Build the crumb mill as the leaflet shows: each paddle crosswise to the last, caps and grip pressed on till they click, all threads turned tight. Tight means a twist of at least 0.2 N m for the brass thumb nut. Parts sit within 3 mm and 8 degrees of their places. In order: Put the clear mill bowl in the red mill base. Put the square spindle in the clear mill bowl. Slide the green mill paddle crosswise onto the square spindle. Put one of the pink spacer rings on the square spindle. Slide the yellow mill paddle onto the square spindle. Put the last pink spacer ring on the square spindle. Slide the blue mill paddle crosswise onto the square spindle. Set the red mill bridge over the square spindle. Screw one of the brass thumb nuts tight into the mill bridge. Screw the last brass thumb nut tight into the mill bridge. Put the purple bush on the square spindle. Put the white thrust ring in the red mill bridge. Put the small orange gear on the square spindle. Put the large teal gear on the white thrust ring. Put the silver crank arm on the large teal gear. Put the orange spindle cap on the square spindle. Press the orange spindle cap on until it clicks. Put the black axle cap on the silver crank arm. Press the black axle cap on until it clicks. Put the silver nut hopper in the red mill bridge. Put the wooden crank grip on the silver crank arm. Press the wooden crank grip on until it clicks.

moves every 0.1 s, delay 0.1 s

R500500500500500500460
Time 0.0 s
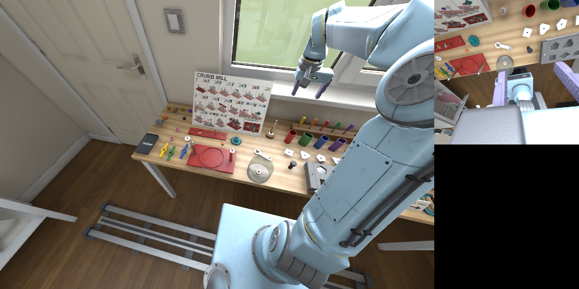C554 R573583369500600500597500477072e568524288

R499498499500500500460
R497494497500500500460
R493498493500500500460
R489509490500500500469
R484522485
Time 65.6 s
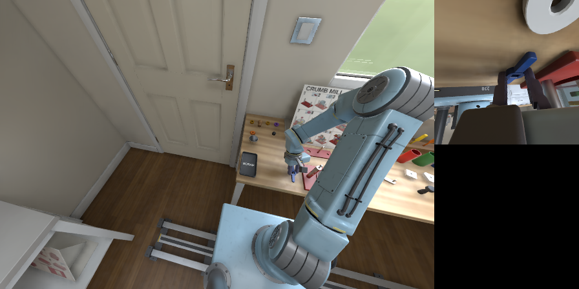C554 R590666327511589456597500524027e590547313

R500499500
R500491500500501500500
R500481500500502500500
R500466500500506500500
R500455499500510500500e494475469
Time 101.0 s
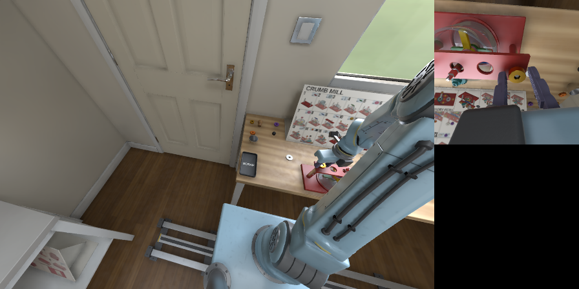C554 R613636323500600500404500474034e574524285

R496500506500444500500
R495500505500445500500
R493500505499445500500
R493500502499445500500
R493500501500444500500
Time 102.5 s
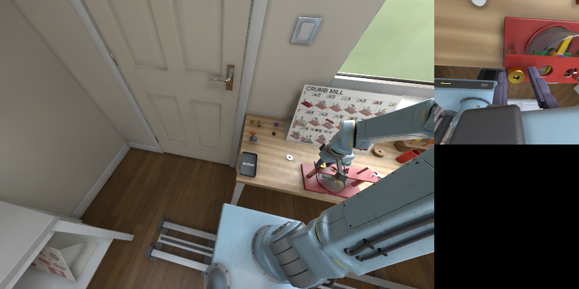C554 R605637321500600500596500527034e585523271

R504500494500447499500
R505500494499446500500
R507500496499445500500
R508500498500444500500e519505488
R508501499500444500500e521507487
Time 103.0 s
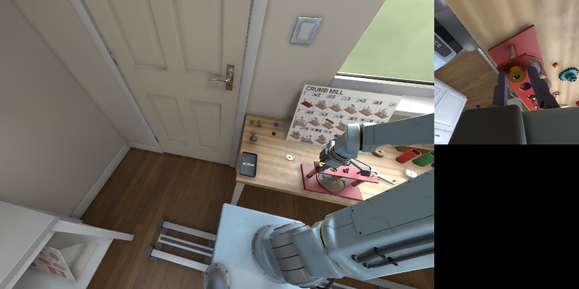C554 R608636319500600500527500596034e592525266

R508500500499444500500e521508488
R506500502499445500500
R505500505500445500500
R503500505500459500500
R502500502500481500500
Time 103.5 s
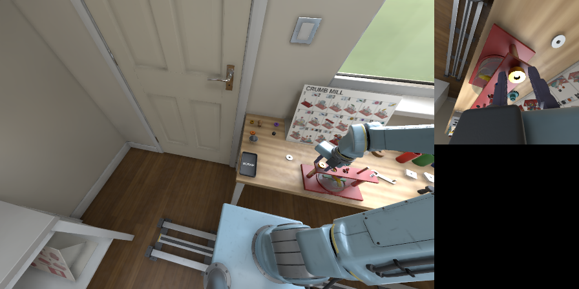C554 R611636320500600500432500573034e602529261

hold
hold
R499500500500501500466
hold
hold
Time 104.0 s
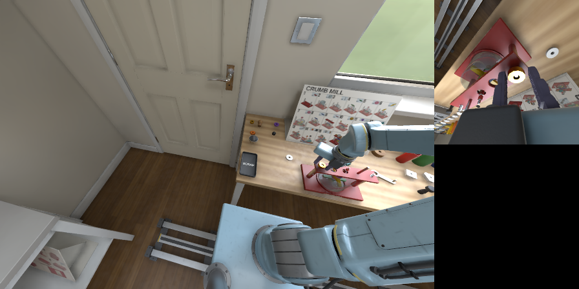C554 R611636320500600500426500567029e603530261

hold
hold
hold
hold
R500500498500515500500
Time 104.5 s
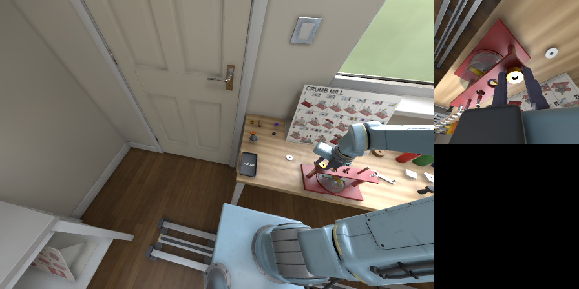C554 R611636320500600501426500567026e603530261

R498500497500537500500
R496500497500552500500
R495500497500556500500
R495500499500556500500
R495500500501556500500
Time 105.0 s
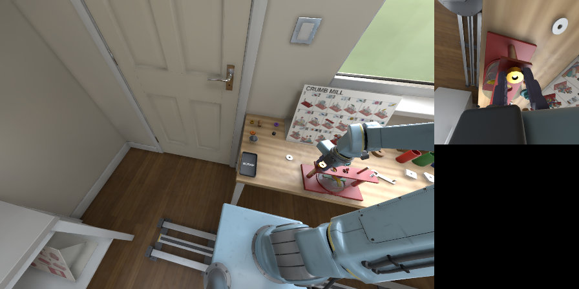C554 R609636319500600500494500600026e593526266

R495500502501557500500
R495500503501557500500
R496500504501556500500
R497500505501556500500
R498500505501555500500
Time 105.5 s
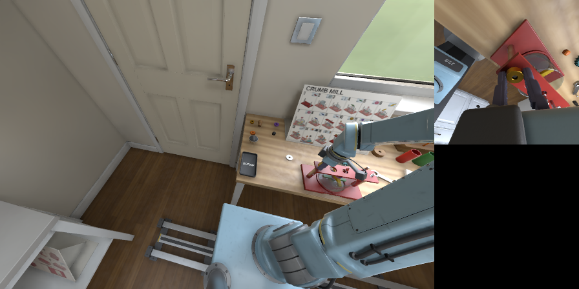C554 R606637320500600500584500554026e585524271

R499500506501555500500
R501500506500556500500
R502500506500556500500
R503500506500557500500e496501508
R504500505500555500500
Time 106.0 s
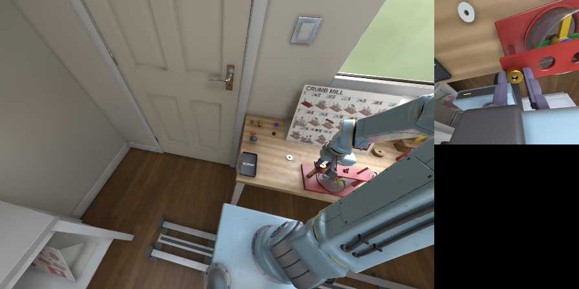C554 R606637324500600500589500454026e581524277

R505500504501555500500
R506500503501555500500
R507500502501555500500
R507500501501556501500
R507500499501556501500
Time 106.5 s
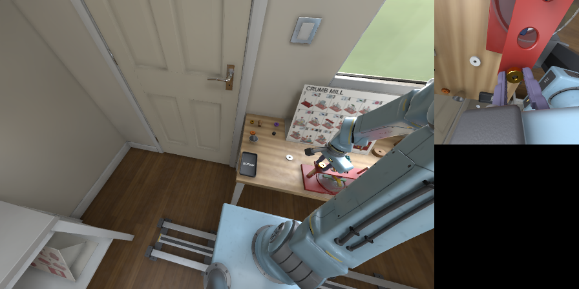C554 R609637325500600500505500400026e578524281

R507500498501555500500
R506500497500556500500
R505500496500555500500
R504500495501556500500
R503500494501555500500
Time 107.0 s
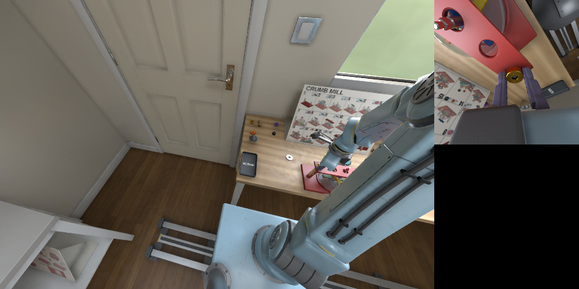C554 R612637324500600500411500455026e574524285

R502500494500556500500e494499503
R501500494500555500500
R499500494500555500500
R498500494500555500500
R498500496501541500500
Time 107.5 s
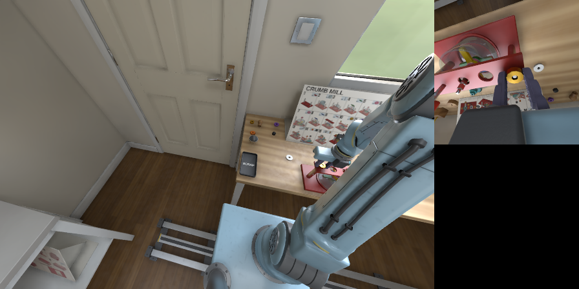C554 R612637321500600500411500546026e569524287

R499500498501518500500
hold
hold
R500500500500500501510
R500500500500500501508
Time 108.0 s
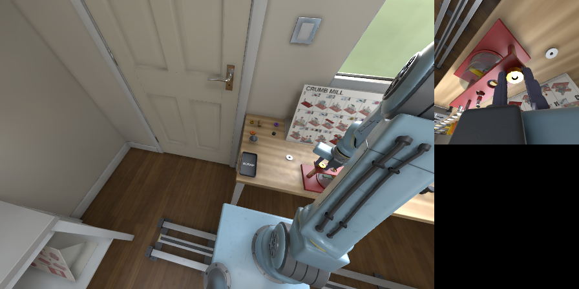C554 R611637320500600500426500568026e568524287

hold
R500500500
R501500500500494500500
R503500502500474499500
R505500504500455499500
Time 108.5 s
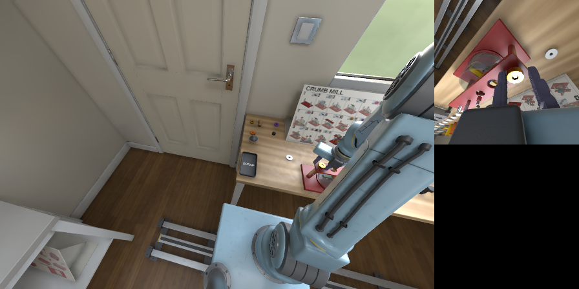C554 R612637320500600500421500561034e569524287

R504500506500447500500
R502500507500444500500
R499500507500444500500
R498500507499444500500e511500494
R497500507499444499500
